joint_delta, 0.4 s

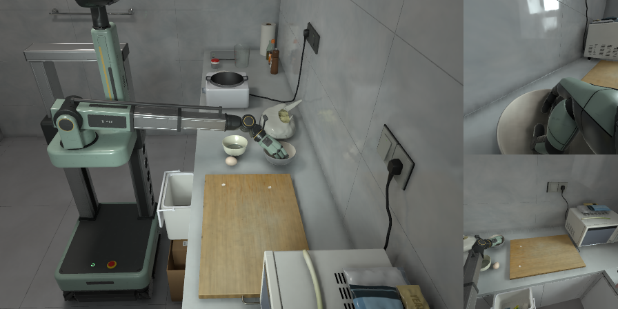R joints -94 83 180 180 132 43 -75, 69 928 35, -11 59 -80, 91 38 16, 12, tips 17 28 106, 18 66 108, 6 43 74, -10 41 66. Torso joints 569. Camera 1381 634 1003, -81 3 -59, 3 100 1

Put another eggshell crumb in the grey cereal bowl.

R529546488488552525397501t500500500i500500500m500500499r500500500
